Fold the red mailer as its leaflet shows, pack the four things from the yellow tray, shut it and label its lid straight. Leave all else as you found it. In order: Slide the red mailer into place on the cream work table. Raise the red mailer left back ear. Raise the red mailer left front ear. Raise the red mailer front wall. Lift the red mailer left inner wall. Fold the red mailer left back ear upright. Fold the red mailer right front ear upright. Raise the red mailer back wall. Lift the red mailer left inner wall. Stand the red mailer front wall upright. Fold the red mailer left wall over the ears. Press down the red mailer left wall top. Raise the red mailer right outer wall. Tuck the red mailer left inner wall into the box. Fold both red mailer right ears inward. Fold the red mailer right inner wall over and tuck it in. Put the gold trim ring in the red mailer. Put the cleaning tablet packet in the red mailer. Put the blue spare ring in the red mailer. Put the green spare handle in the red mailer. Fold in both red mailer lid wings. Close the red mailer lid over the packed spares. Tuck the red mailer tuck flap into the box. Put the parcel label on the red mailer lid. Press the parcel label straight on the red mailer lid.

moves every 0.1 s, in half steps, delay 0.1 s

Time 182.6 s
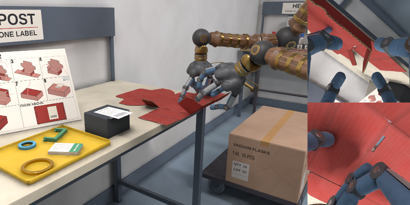C517 R555597605504600505424506435174t500434677i475500612m495628669r517500647e656528613 L550578535447567552548574453079t500549678i550500679m500450679r450500679e634534407

L448512426e491472450
L440524439e478482464
L430536456e468496483
L426544472
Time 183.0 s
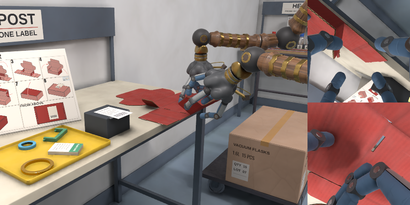C517 R555597605504600505424506435174t500434677i475500612m495628669r517500647e656528613 L537582521447567552547574453080t500549679i550500679m500450679r450500679e632528397

L425548484
L424546494
L423538505
L434522520
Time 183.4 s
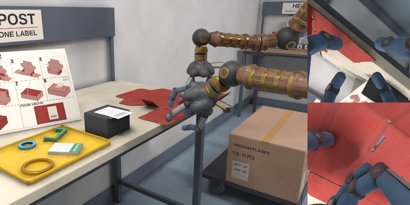C517 R555597605504600505424506435174t500434677i475500612m495628669r517500647e656528613 L520592518447567552547574453080t500549679i550500679m500450679r450500679e622531399

L448508530e460524540
L463496529
L476486522
L489462513
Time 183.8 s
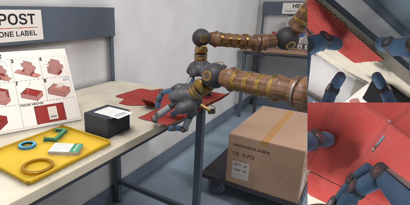C517 R555597605504600505424506435174t500434677i475500612m495628669r517500647e656528613 L509594523447567552548574453080t500549679i550500679m500450679r450500679e614535407

L498440505
L506432506
L508432511
L515436519e495504507
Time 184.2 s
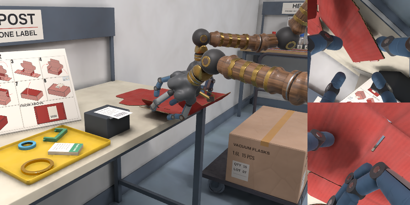C517 R555597605504600505424506435174t500434677i475500612m495628669r517500647e656528613 L509581525447567552548574453081t500550679i550500679m500450679r450500679e613536408

L518440524t500499500
L521442530
L525446534t500498500
L530452538
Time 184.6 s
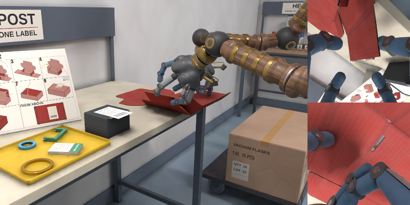C517 R555597605504600505424506435174t500434677i475500612m495628669r517500647e656528613 L513568530447567552547574453081t500551679i550500679m500450679r450500679e612538411

L532456542
L535462547
L536470549e491512534
L539476551e490512535
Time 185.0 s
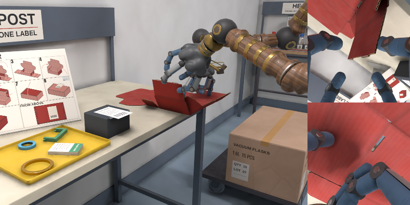C517 R555597605504600505424506435174t500434677i475500612m495628669r517500647e656528613 L520559540447567552547574453080t500550679i550500679m500450679r450500679e612541418

L540482553
L540488553
L541494555
L541504555
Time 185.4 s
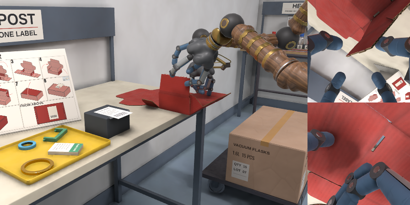C517 R555597605504600505424506435174t500434677i475500612m495628669r517500647e656528613 L528556551447567552547574453080t500550679i550500679m500450679r450500679e611543426

L540512553t500499499
L539520551
L535520547
L522514529
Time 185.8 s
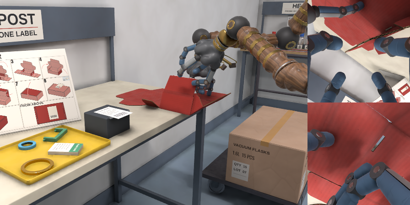C517 R555597605504600505424506435174t500434677i475500612m495628669r517500647e656528613 L536559562447567552547574453079t500548678i550500679m500450679r450500679e611545434

hold
Lt500501501
hold
L497496495t500499501i497500500m500503500r503500500
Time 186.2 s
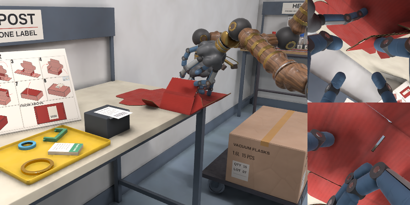C517 R555597605504600505424506435174t500434677i475500612m495628669r517500647e656528613 L538560565447567552547574453078t500548678i550500679m500450679r450500679e611546436

L475476470t500494500i492500500m500509500r508500500e495496487
L452456444t500489500i488500500m500512500r512500500e495494478
L441450430t500488500i488500500m500513500r512500500e499496478
L437458425t500499500i499500499m500502499r502500499e502496478
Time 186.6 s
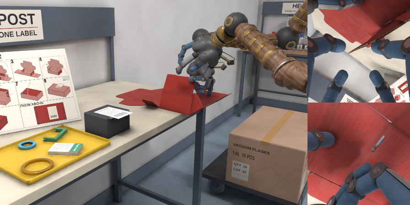C517 R555597605504600505424506435174t500434677i475500612m495628669r517500647e656528613 L531554557447567552547574453061t500540679i541500679m500459679r459500679e610545433

L432476425t500493497i489500496m500512495r511500496e503494476
L429496427t500484493i476500490m500525489r524500490e503494476
L425510434499504498500t500474488i464500482m500536482r536500482e500498491
R504518500 L424518444496508493500t500505503i507500504m500493504r493500504e492506518
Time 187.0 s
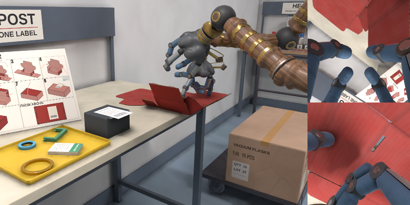C517 R555597605504600505424506435174t500434677i475500612m495628669r517500647e656528613 L516550541448567552548574452028t500526674i523500673m500478672r477500673e610544428

R502518504 L435520472493514488500t500510506i512500508m500487508r488500508
R500518504 L446516502491518484500t500514508i519500511m500480511r481500511
R498518505 L461512517490518482500e477518633
R499518507 L475510521490516485500t500501501r496500501
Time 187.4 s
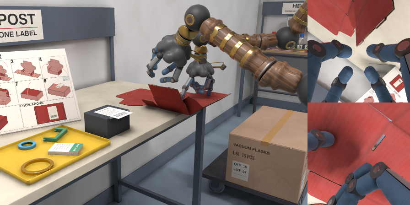C517 R555597605504600505424506435174t500433677i475500612m497627670r517500647e656528613 L503555536461574554548567443042t500532678i530500678m500470678r470500678e607546440

R499518507 L484508520491514487500
R499518507 L483506518493512488500e489494638
R496518509 L478508523492516486500e474482637
R492518511 L473508526490518485500e456470638
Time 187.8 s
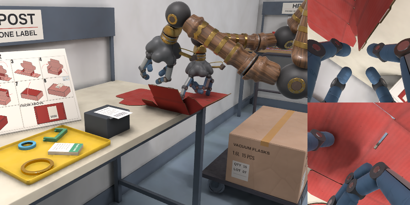C517 R554597606504600504425506434174t500434677i475500612m500627670r517500647e655527614 L499557540476580554548559434045t500533679i532500679m500468679r467500679e605547469

R491518512 L469508531488520482500e441460630
R490518515508502493500 L468512533487522480500e427450617
R490518515 L464512533486524478500
R490518515507502492500 L465510535488524477500
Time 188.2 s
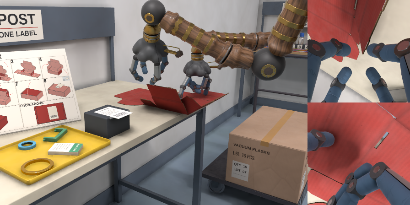C517 R551597609504600505425506434174t500434677i475500612m500627670r517500647e653525615 L493560547497587550543546422045t500533679i532500679m500468679r467500679e593539497

R491518512 L464506531489522481500e413450545
R496518509 L473500522492516489500e429478491
R499518507 L487502509494508494500e446502452
R498518505 L497506506497506495500e459506449
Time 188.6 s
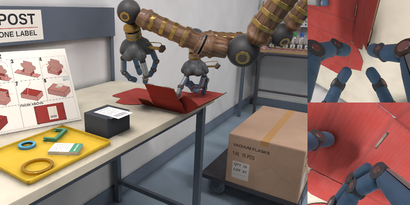C517 R549597610504600504426506433174t500434677i475500612m500627670r517500647e650524616 L486561553515589542536535413045t500533679i532500679m500468679r467500679e575529506

R498518505 L496508509497506495500e464498463
R499520507 L493506513499506494500e463492474
R498520508508502493500 L492506511499506494500e462490480
R499520507 L491506512496508493500e458484482
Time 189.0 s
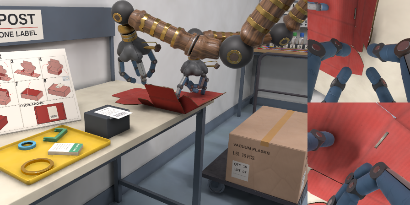C517 R549597611504600504426506433174t500434677i475500612m500627670r517500647e650523616 L485562555522590539533531411045t500533679i532500679m500468679r467500679e566529498

R498520508 L482508521493514488500e434464488
R494520510m500497501 L471510530492520481500e411440500
R494520510t500501500m499496502 L470514528492520481500e414430517
R498520508m499493503 L474514528493518483500
